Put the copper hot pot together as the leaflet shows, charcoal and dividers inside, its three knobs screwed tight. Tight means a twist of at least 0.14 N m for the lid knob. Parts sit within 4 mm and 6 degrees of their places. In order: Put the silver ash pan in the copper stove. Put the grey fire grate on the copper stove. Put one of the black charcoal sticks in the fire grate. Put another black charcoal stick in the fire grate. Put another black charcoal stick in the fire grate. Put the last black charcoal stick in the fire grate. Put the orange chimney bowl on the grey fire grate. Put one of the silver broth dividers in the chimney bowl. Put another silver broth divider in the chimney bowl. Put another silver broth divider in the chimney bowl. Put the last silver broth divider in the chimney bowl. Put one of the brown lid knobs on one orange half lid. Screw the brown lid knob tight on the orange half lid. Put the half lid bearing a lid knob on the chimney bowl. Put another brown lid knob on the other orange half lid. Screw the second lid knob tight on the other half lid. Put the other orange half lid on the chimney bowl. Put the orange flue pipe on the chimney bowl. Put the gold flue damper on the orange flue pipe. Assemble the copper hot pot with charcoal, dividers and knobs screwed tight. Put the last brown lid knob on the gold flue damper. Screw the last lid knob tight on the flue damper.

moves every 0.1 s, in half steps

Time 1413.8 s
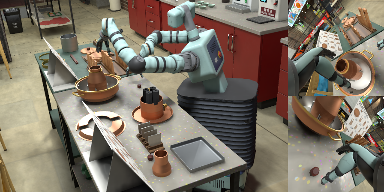C526 R469714768500600500405500532081t513489603i518589604m504590605e511672833 L430660732500600501565500424081t513511603i518411604m503410606e480656664

hold
hold
hold
hold
hold
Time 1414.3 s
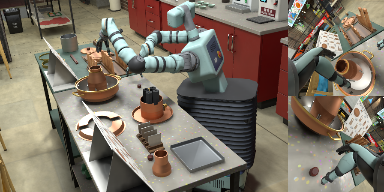C526 R469714768500600500405500532081t513489603i518589604m504590605e511672833 L430660732500600501565500424081t513511603i518411604m503410606e480656664

B501499500
B507492499
B517482498
B524475498
B523475498
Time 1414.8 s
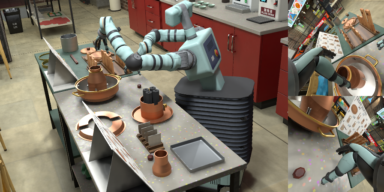C526 R465715780500600500405500532081t513489603i518589604m504590605e508673843 L426660745501600500564500424081t513511603i518411604m503410606e476656674

B516482498
hold
hold
hold
hold
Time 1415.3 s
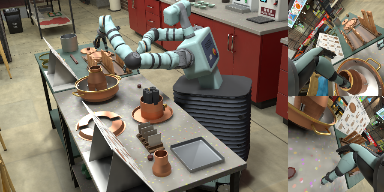C526 R464714782500600500405500532081t513489603i518589604m504590605e507672848 L425659747500600501564501423081t513511603i518411604m503410606e474656679

hold
hold
hold
hold
hold
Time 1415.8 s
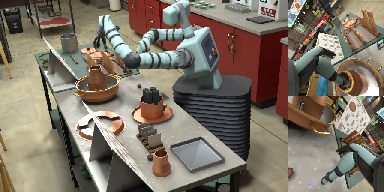C526 R464714783500600500405500532081t513489603i518589604m504590605e507672848 L425660748500600501564500423081t513511603i518411604m503410606e474656680

hold
hold
hold
hold
hold
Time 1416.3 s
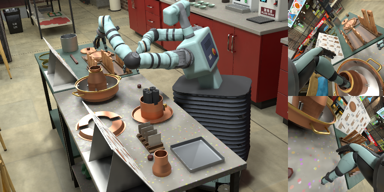C526 R464714784500600500405500533081t513489603i518589604m504590605e507672848 L425660748501600501564500423081t513511603i518411604m503410606e474656680

hold
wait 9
B497503500
B488511500
B479521501
B475525501
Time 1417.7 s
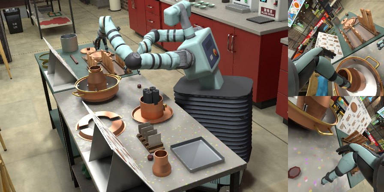C526 R465715780500600499405501532081t513489603i518589604m504590605e509672841 L426660746501600500564499423081t513511603i518411604m503410606e477656673

B479521501
B488511501
hold
hold
hold
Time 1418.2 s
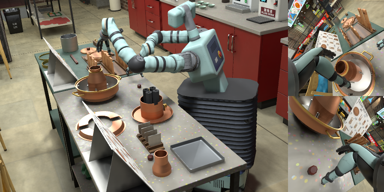C526 R469715770500600499405500532081t513489603i518589604m504590605e512673835 L430660735501600500564499424081t513511603i518411604m503410606e479656666

hold
hold
hold
hold
hold
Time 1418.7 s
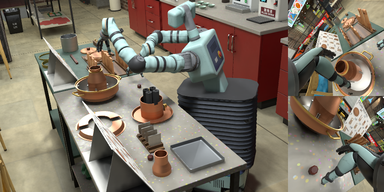C526 R470714769500600500405500532081t513489603i518589604m504590605e512672834 L431660734500600501565500424081t513511603i518411604m503410606e480656666

hold
hold
hold
hold
hold
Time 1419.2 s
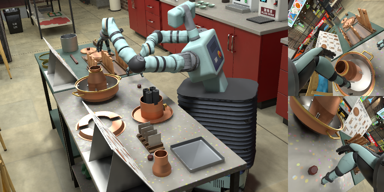C526 R470714769500600500405500532081t513489603i518589604m504590605e512672834 L431660734501600501565500424081t513511603i518411604m503410606e480656666

B505495500
B516486499
B525479499
B526477499
B520483499
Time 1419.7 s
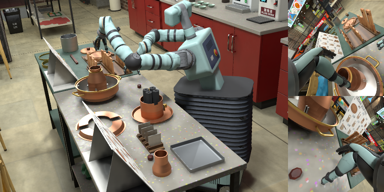C526 R464715781500600499405501533081t513489603i518589604m504590605e507673846 L425661747501600500564499423081t513511603i518411604m503410606e474656677

B509492500
hold
hold
hold
hold
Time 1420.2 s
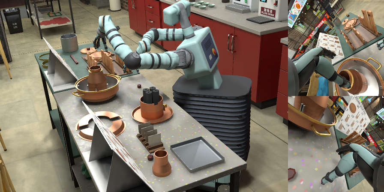C526 R464714782500600500405500532081t513489603i518589604m504590605e506672848 L425659747500600501564501424081t513511603i518411604m503410606e473656679

hold
hold
hold
hold
hold
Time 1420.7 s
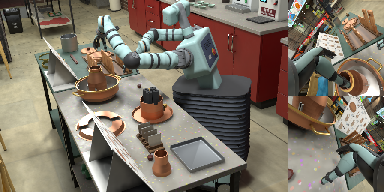C526 R463714783500600500405500532081t513489603i518589604m504590605e506672848 L424660748500600501564500423081t513511603i518411604m503410606e473656679

hold
hold
hold
hold
hold
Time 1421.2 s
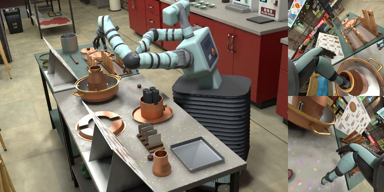C526 R463714783500600500405500532081t513489603i518589604m504590605e506672848 L424660748501600501564500423081t513511603i518411604m503410606e473656679

hold
hold
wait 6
B495504500
B485513500
B476521499
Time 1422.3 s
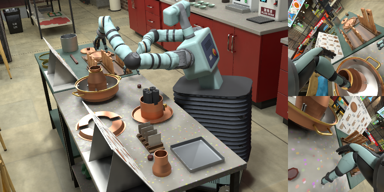C526 R465715779500600499405501532081t513489603i518589604m504590605e508672844 L426660744501600500564499423081t513511603i518411604m503410606e475656676

B474523499
B479518500
B489509500
hold
hold
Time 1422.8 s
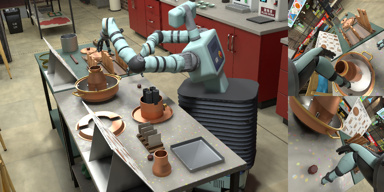C526 R470715770500600500405500533081t513489603i518589604m504590605e513673835 L430660735501600500564500423081t513511603i518411604m503410606e479656667

hold
hold
hold
hold
hold
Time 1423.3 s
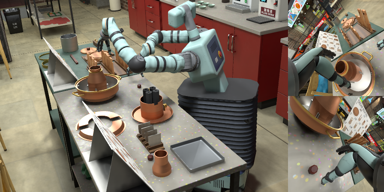C526 R470714769500600500405500533081t513489603i518589604m504590605e513672834 L431660734500600501564500423081t513511603i518411604m503410606e480656666

hold
hold
hold
hold
B506494501
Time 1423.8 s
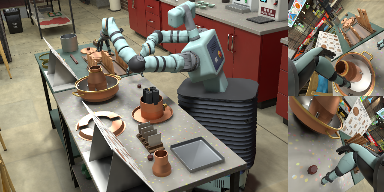C526 R470714770500600500405500533081t513489603i518589604m504590605e513672834 L431660734500600501564500423081t513511603i518411604m503410606e480656666

B516484501
B524477502
B524477502
R501498502 B518483501
hold
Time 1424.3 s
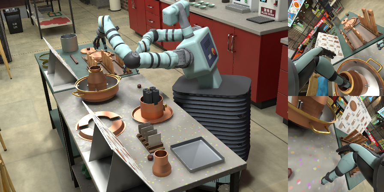C526 R463715784501600499405501532081t513489603i518589604m504590605e507672847 L424660750501600500565499424081t513511603i518411604m503410606e474656679

hold
hold
hold
hold
hold
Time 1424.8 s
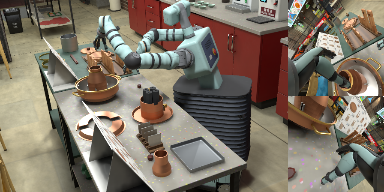C526 R464715783500600500405500532081t513489603i518589604m504590605e507672847 L425660748501600500565500424081t513511603i518411604m503410606e474656679

hold
hold
hold
hold
hold
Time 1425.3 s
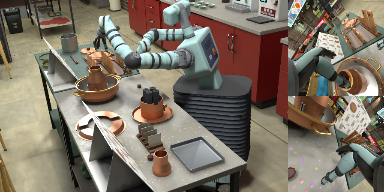C526 R464714782500600500405500532081t513489603i518589604m504590605e506672847 L425660747501600501565500424081t513511603i518411604m503410606e475656679

hold
hold
hold
hold
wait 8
B496504500
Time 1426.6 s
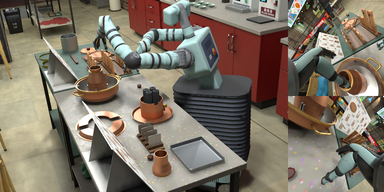C526 R464714782500600500405500532081t513489603i518589604m504590605e506672847 L425660747501600501565500424081t513511603i518411604m503410606e475656679

B488512500
B479521500
B476524500
B481520500
B491510501
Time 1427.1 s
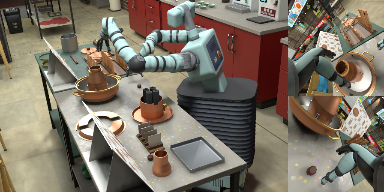C526 R470713768500600501405499532081t513489603i518589604m504590605e512672834 L431659732500600501565501424081t513511603i518411604m503410606e480656666

hold
hold
hold
hold
hold
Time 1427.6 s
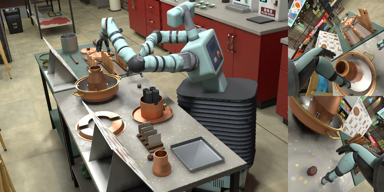C526 R469714769500600500405500532081t513489603i518589604m504590605e512672834 L430660734500600500565500424081t513511603i518411604m503410606e480656665

hold
hold
hold
hold
hold
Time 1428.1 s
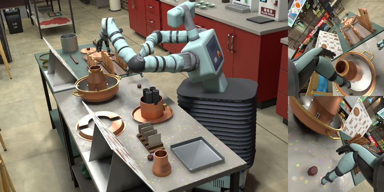C526 R469714769500600500405500532081t513489603i518589604m504590605e512672834 L430660734501600500565500424081t513511603i518411604m503410606e480656665

hold
hold
B502498500
B510489499
B519480499
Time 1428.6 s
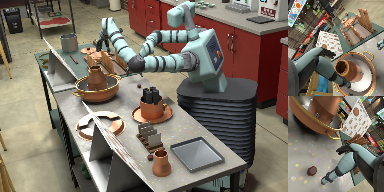C526 R469714770500600500405500532081t513489603i518589604m504590605e511672837 L430660734500600501565500424081t513511603i518411604m503410606e479656668

B523476499
B520479498
B511488499
hold
hold
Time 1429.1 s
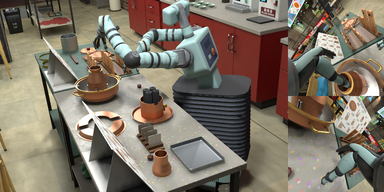C526 R464714784500600499405500532081t513489603i518589604m504590605e507672848 L425660749501600500564500423081t513511603i518411604m503410606e475656679

hold
hold
hold
hold
hold
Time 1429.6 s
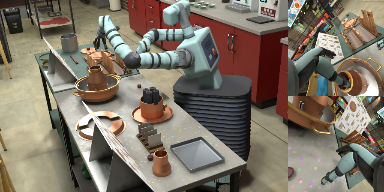C526 R464715783500600500405500532081t513489603i518589604m504590605e507672848 L425660748501600500564500423081t513511603i518411604m503410606e474656679

hold
hold
hold
hold
hold
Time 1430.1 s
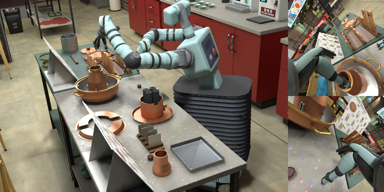C526 R464714783500600500405500532081t513489603i518589604m504590605e507672848 L425660748501600500564500423081t513511603i518411604m503410606e475656679

hold
hold
hold
hold
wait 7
B495506500
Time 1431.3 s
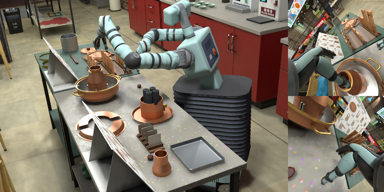C526 R464714783500600500405500532081t513489603i518589604m504590605e507672847 L425660748501600500564500424081t513511603i518411604m503410606e475656679

B485516500
B478524500
B478525500
B484518500
hold
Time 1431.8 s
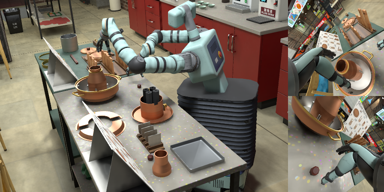C526 R470714767500600501405499532081t513489603i518589604m504590605e512672834 L431659731500600502564501424081t513511603i518411604m503410606e479656666

hold
hold
hold
hold
hold
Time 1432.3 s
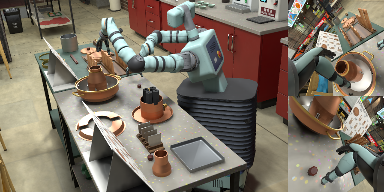C526 R469714769500600500405500532081t513489603i518589604m504590605e512672834 L430660734500600501564500424081t513511603i518411604m503410606e479656665

hold
hold
hold
hold
hold
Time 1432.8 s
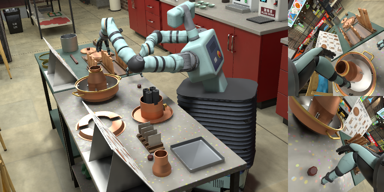C526 R469714769500600500405500532081t513489603i518589604m504590605e512672834 L430660734501600501564500423081t513511603i518411604m503410606e479656666

hold
hold
B504497500
B513488501
B522480501
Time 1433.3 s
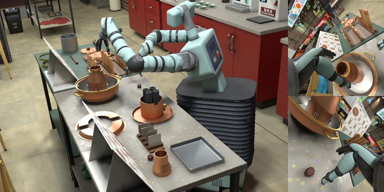C526 R468714771500600501405500532081t513489603i518589604m504590605e510672837 L429660735500600501565501424081t513511603i518411604m503410606e478656669

B526477501
B522481501
B511490501
hold
hold
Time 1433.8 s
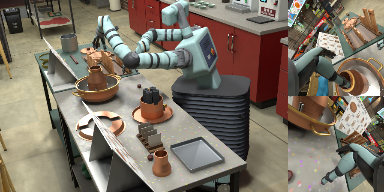C526 R463714782500600500405500532081t513489603i518589604m504590605e505672847 L424659747500600501565500424081t513511603i518411604m503410606e474656678

hold
hold
hold
hold
hold
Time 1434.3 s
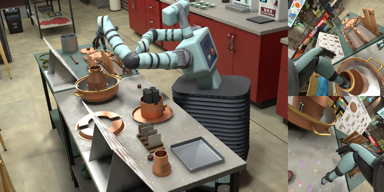C526 R463714782500600500405500532081t513489603i518589604m504590605e505672847 L423660747501600500565500424081t513511603i518411604m503410606e473656679

hold
hold
hold
hold
hold
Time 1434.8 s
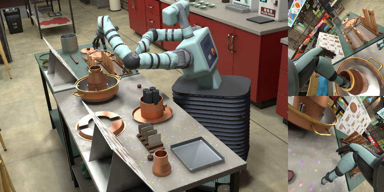C526 R463714782500600500405500532081t513489603i518589604m504590605e505672847 L423660747501600500565500424081t513511603i518411604m503410606e473656679

hold
hold
hold
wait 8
B499501500
B492507499
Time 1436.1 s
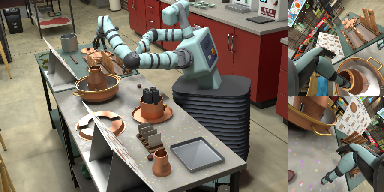C526 R463714782500600500405500532081t513489603i518589604m504590605e505672847 L424660747501600500565500424081t513511603i518411604m503410606e473656678

B482516498
B475522498
B475522498
B483515499
hold
